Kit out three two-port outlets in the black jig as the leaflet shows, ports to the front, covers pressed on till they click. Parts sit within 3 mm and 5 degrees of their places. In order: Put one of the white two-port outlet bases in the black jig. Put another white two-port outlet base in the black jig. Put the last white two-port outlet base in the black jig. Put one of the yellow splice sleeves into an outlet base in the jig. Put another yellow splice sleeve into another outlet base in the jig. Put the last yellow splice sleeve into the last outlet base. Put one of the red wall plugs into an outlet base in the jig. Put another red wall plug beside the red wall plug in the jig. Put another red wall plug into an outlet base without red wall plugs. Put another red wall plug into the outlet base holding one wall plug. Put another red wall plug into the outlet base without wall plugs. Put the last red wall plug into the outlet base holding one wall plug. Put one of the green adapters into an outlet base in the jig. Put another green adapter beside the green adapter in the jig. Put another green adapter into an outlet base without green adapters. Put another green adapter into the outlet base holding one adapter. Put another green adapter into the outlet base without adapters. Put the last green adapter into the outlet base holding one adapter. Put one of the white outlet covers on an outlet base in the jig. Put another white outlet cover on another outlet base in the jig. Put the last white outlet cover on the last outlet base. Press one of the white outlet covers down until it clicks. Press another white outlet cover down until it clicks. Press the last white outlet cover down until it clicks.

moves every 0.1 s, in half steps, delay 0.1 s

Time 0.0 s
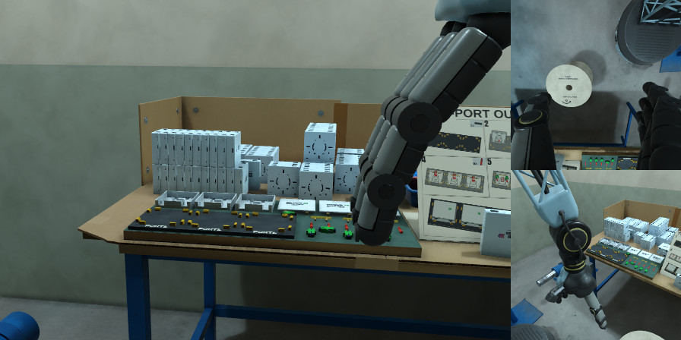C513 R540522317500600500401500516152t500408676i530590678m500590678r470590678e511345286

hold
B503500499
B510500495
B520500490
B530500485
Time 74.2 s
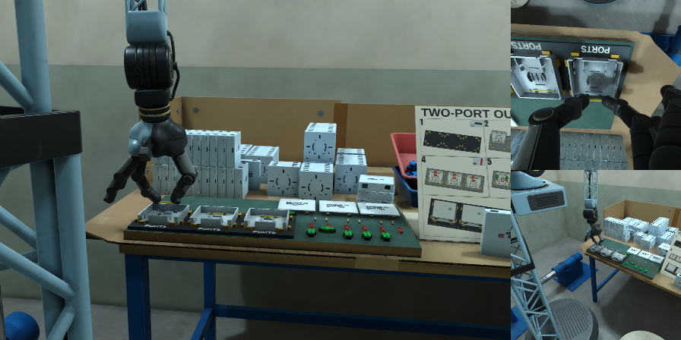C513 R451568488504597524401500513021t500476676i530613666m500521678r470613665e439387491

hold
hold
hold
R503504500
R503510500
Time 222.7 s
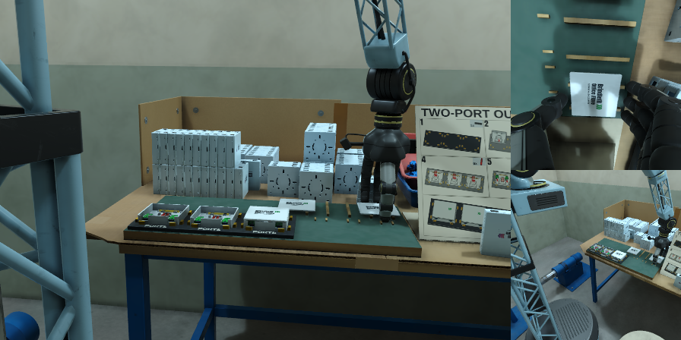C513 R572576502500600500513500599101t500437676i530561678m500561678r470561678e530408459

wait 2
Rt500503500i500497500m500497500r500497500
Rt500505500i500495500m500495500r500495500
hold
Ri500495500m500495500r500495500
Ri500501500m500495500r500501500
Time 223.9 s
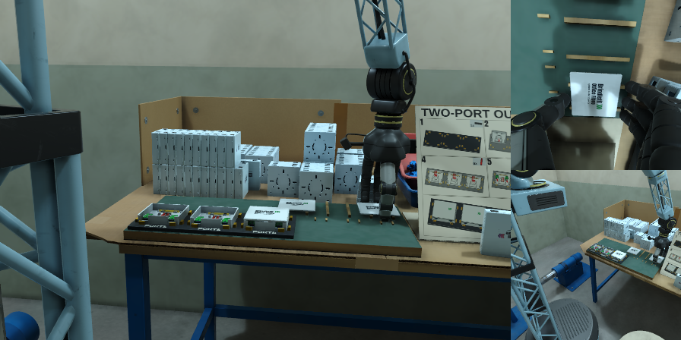C513 R572576502500600500513500599092t500442676i530559678m500557677r470558678e530408459

Rt500503500
Rt500504500
Rt500504500
Rt500504500
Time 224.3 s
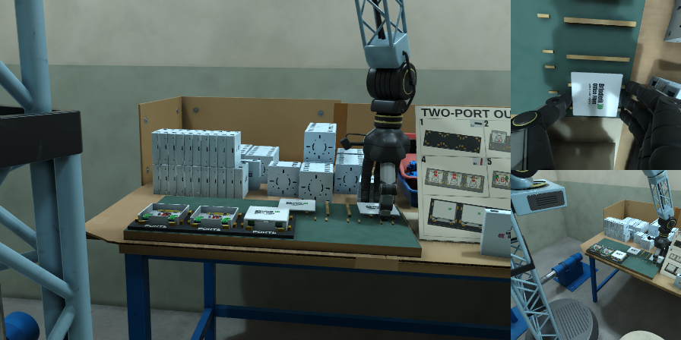C513 R572576502500600500513500599089t500445676i530559678m500557678r470558678e530408458

Rt500504500
Rt500504500
Rt500504500
Rt500504500
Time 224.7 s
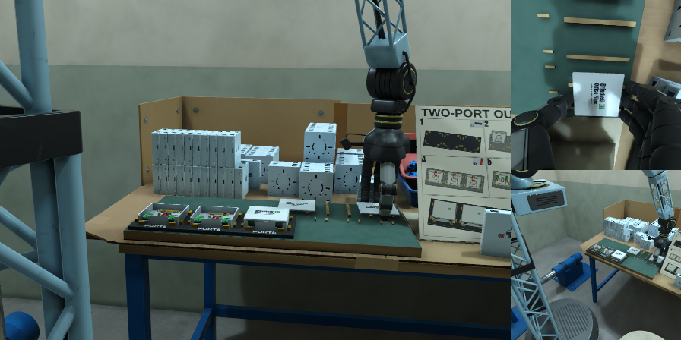C513 R572576502500600500513500599086t500448676i530559678m500557678r470558678e530408459

Rt500505500
hold
Rt500505500
Rt500499500
Rt500502500i500498500m500498500r500499500
Rt500505499i500497500m500497500r500497500
R500498500
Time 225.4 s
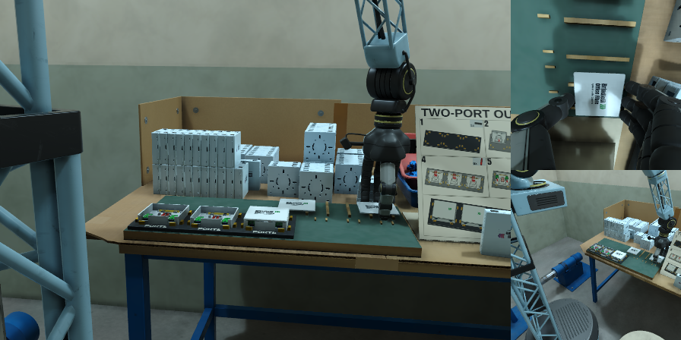C513 R572576502500600500513500599084t500450676i530558678m500557678r470558678e530408459

R500494500
R499484499t500505500i500497500m500496500r500497500
R496472499r500496500
R481466493
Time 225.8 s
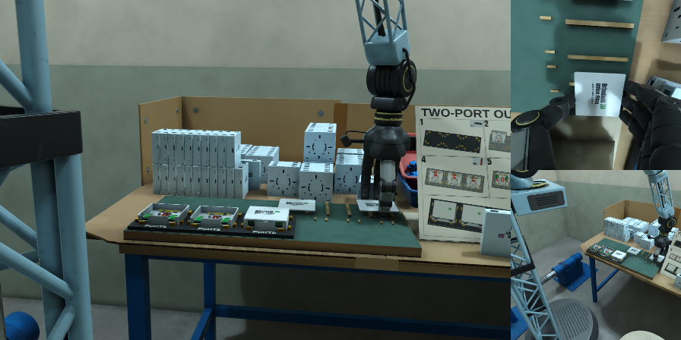C513 R572573502500600500513500599082t500452676i530557678m500557678r470557678e530406458

R460464490m500496500
R436470483
R416478478
R402488473
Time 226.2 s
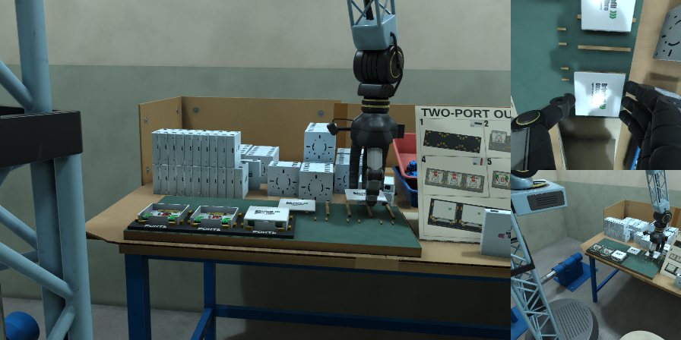C513 R562566500500600501513499599082t500451676i530557678m500556678r470557678e527395460

R397494472
R396498471
R397500472
R397502472
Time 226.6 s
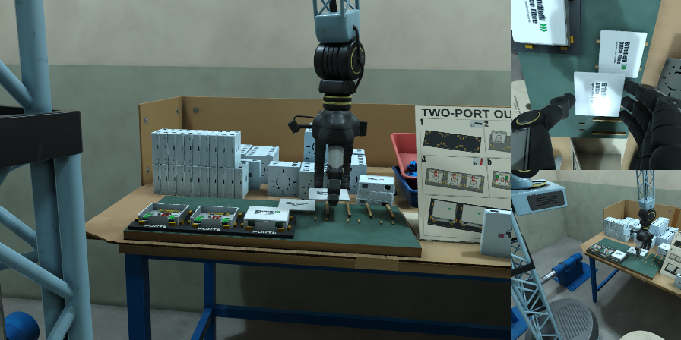C513 R539565494500600501513499599082t500451676i530557678m500556678r470557678e519386465

R396500473
R396500471
R396500471
R397500472
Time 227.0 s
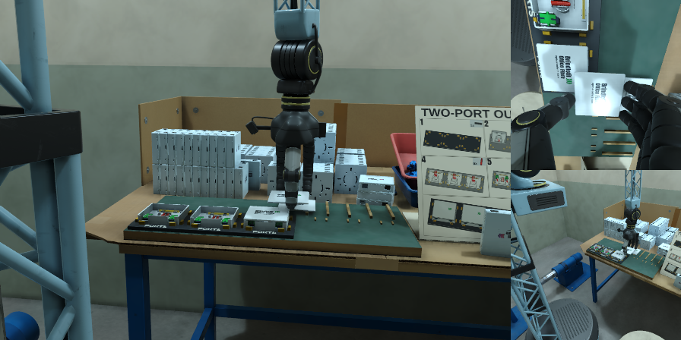C513 R517565488500600501513499599082t500451676i530557678m500556678r470557678e508382471

R397500472499500501500
R397500472
R397500472
R409504474
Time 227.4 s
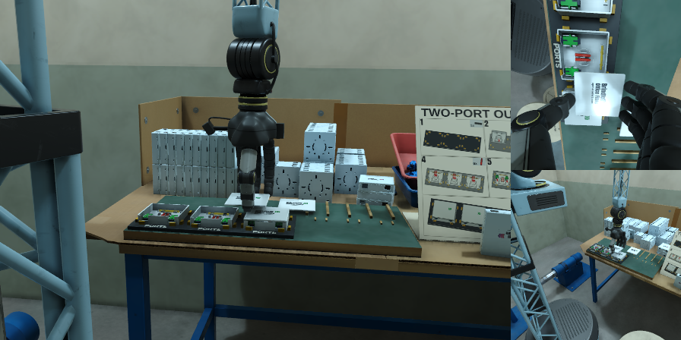C513 R495565482500600501513499599082t500451676i530557678m500556678r470557678e496380477

R429508479
R453512486
R476512494
R490508499
